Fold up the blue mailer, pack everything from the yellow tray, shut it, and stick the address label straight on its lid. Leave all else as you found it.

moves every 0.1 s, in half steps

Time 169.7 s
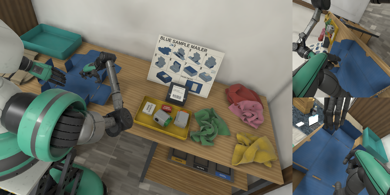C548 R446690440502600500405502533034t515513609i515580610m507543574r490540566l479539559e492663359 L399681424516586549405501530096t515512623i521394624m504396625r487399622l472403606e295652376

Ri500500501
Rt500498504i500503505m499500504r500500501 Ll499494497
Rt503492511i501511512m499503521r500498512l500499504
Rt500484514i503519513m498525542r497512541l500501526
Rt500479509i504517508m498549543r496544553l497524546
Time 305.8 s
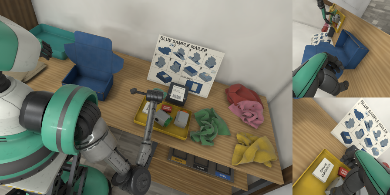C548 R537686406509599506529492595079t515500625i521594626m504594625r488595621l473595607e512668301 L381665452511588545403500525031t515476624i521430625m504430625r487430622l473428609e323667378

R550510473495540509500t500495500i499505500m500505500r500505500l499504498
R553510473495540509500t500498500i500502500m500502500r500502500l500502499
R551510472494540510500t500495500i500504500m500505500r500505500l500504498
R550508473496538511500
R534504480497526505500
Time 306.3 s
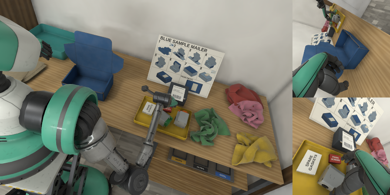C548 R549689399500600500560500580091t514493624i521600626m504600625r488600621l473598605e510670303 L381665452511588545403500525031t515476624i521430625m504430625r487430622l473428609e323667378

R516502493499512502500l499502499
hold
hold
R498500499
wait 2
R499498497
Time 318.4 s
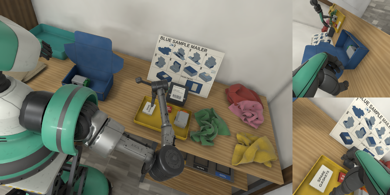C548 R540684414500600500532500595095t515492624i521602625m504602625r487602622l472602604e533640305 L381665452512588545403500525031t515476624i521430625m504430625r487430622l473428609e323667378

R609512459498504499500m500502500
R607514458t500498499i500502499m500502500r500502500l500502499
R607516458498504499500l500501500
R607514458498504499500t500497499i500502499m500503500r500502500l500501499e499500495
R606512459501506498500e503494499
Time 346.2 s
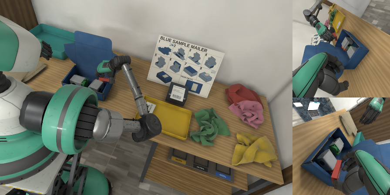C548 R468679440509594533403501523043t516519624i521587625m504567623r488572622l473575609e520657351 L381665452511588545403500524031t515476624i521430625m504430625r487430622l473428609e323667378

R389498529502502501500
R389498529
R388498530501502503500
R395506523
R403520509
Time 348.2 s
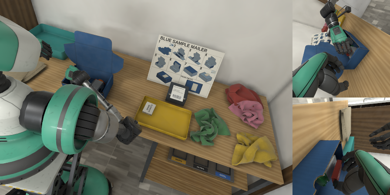C548 R427692446518566573403500525043t516519624i520587625m504567623r488572622l473575609e503672352 L381665452512588545403500525031t515476624i521430625m504430625r487430622l473428609e323667378

R498518499505500499500t502526494i500474497
R500506500t501509499i500491500
Rt501500500i500501500m500501500r500501500l500501500
Rt501499500m500502500r500502500l500502500
Rt501499500i499502500m500503500r500503500l500503500
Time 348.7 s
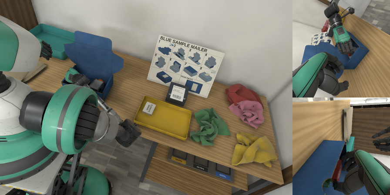C548 R427694446519564574403500525047t516517624i521589625m504568623r488573622l473576609e503672350 L381665452511588545403500525031t515476624i521430625m504430625r487430622l473428609e323667378

Rt500498499i499502500m500503500r500503500l500503500
Rt500494499i500505500m500508501r500507500l500507500
Rt499488500i500510500m500516502r500514500l500513499
Ri501508500m500516502r500513500
Ri501502500m500511501
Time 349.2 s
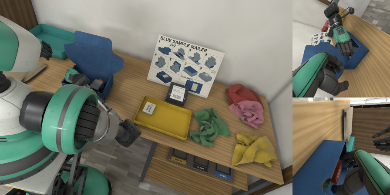C548 R427694446519564574403500525071t515506624i521600625m504584625r488587622l473590609e503672350 L381665452511588545403500525031t515476624i521430625m504430625r487430622l473428609e323667378

Ri500497500
Ri500496500
R500494500498500499500t500501500i500496500
R501470503485500503500t500501500i500496500m500501500
R503440502474500506500i500496500
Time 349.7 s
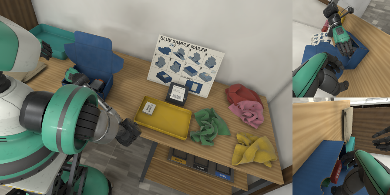C548 R427692446519567572403501525072t515504624i521594625m504588625r488589622l473591608e503671352 L381665452511588545403500525031t515476624i521430625m504430625r487430622l473428609e323667378

R514418499478498506500i500496500
R532418493489500503500i500497500
R560444488494512506500i500498500
R578476485495522509500t500499500
R582498485493530512500
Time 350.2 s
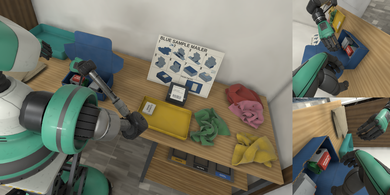C548 R438677444519576562405498532070t515505624i521589625m504589625r488590622l473591608e510665354 L381665452512588545403500525031t515476624i521430625m504430625r487430622l473428609e323667378

R581500487492534514500t500498500i500501500m500502500r500502500l500501500
R579500487492538514500
R577500486492538514500t500498500i500502500m500502500r500502500l499502499
R577500486492536514500
R579500487492536514500t500498500i500502500m500502500r500502500l500503499
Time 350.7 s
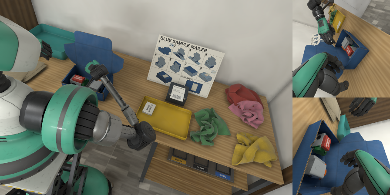C548 R458677440526583550420489559074t515502624i521591625m504591625r488592622l473591609e518664342 L381665452512588545403500525031t515476624i521430625m504430625r487430622l473428609e323667378

R579498487492536514500
R579500487492536514500t500498500i500502500m500502500r500502500
R577500486492536514500
R577500486492536514500t500498500i500502500m500502500r500502500l499502499
R578502485490536513500
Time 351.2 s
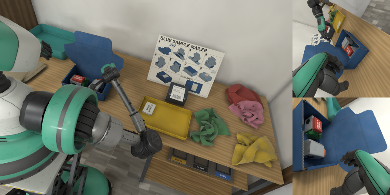C548 R478677436528589536444485582079t515500624i521594625m504594625r488594622l473595607e523661332 L381665452512588545403500525031t515476624i521430625m504430625r487430622l473428609e323667378

R577506482490536513500t500498500i500502500m500502500r500502500e508494466
R576510479492536514500
R576512479492536514500t500498500i500502500m500502500r500502500l500504498
R576514477490536513500
R574516476490538513500i500502500m500502500r500502500l499505498
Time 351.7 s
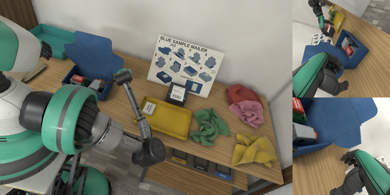C548 R497680430525595521475486596085t515497624i521597625m504596625r487597622l473594607e525659323 L381665452512588545403500525031t515476624i521430625m504430625r487430622l473428609e323667378

R575516474492538514500i500501500
R575518474493536512500t500498500i500501500m500502500r500502500l499504498
R573518473493536512500i500501500
R573520473492536514500m500502500l500502499
R574520471490536513500i500501500r500501500
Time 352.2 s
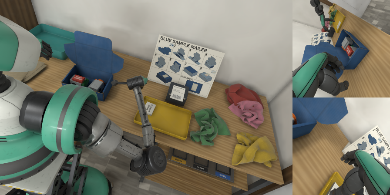C548 R515684423517598508508491599089t514495624i521599625m504599625r487599622l473597606e525659315 L381665452512588545403500525031t515476624i521430625m504430625r487430622l473428609e323667378

R574518471490536513500t501498500i500502500m500502500r500502500l499504498
R574518471492536514500
R569516475492534514500
R544512484495522509500
R517504494
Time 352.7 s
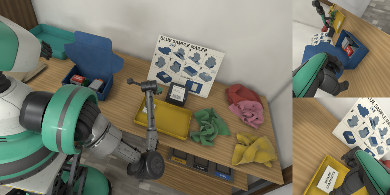C548 R532689417506600498536500593093t515493624i521601625m504601625r487601622l472599605e523660311 L381665452511588545403500525031t515476624i521430625m504430625r487430622l473428609e323667378

hold
hold
hold
hold
R503532499t500499500i500502500m500502500r500502500l500503498
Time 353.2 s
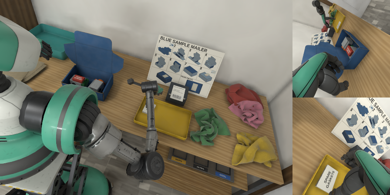C548 R532689416506600498536500593093t515493624i521601625m504601625r487601622l472599605e523660311 L381665452511588545403500525031t515476624i521430625m504430625r487430622l473428609e323667378

R504564498498498499500
R502582497t500498500i500502500m500502501r500503500l500504498
R502576497m501502500l499504498
R501556498
R499536497
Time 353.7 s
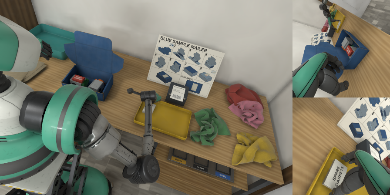C548 R533706416507600497535500594096t515490624i521602626m504604625r487604622l472602603e519664309 L381665452511588545403500525031t515476624i521430625m504430625r487430622l473428609e323667378

R498516499
hold
hold
Rt500504501i500500499m500496501r500498500l500498501
Rt500506501i500498500m500494501r500496500l500496502
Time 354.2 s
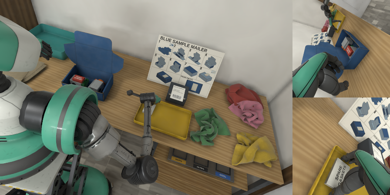C548 R533708416507600497535500594093t515493624i521600626m504602625r487603622l472601604e518664309 L381665452511588545403500525031t515476624i521430625m504430625r487430622l473428609e323667378

Rm500495500l500497501
Rt500504500i500501499m500496500r500496500
Rt500503500m500496500r500496500l500501500
Rt500503500m500495500r500496500l500497502
Rt500503500i500507498r500496500l500491504
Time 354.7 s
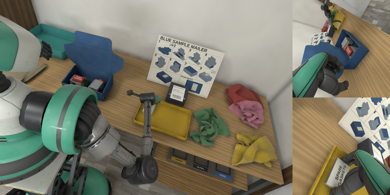C548 R533708416507600497535500594082t515499625i521597627m504595625r487597622l472598606e518664309 L381665452511588545403500525031t515476624i521430625m504430625r487430622l473428609e323667378

Rm500495500r500496500l500498501
R500498500t500503499m500495500r500496500l500497501
R500488500t499499500m499500500r500499500l500501500
R500474500t500514501i500495502m500497500
R502454501t501531499i500486503m500493500
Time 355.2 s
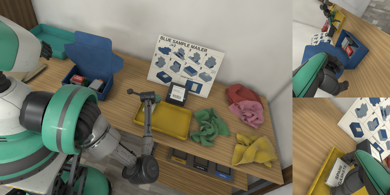C548 R532704416507600497535500594078t516504625i521598627m504594625r487594622l472595607e519664309 L381665452511588545403500525031t515476624i521430625m504430625r487430622l473428609e323667378

R500444500t502541495i500480503m500488499
R500458500t501536495m500485499r500493500
Rt501536494i499482502m501482498r500492500l500498501
Rr501492500
R500498500r501492500
R500498500t500537494
